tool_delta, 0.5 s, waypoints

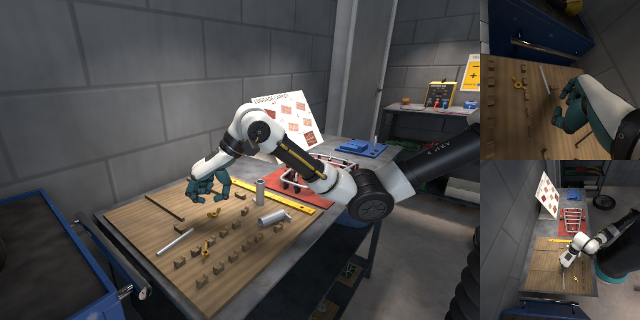R -81 308 522, -1 100 4, -99 -1 -13, 8, tips 18 30 106, 18 64 108, 7 43 74, -10 40 66, -21 39 60. Base. Camera 393, -1 36 93, 100 2 0

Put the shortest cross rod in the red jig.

R549563526502503571500t500500500i500500500m500500500r500500499l499500499 B500500500
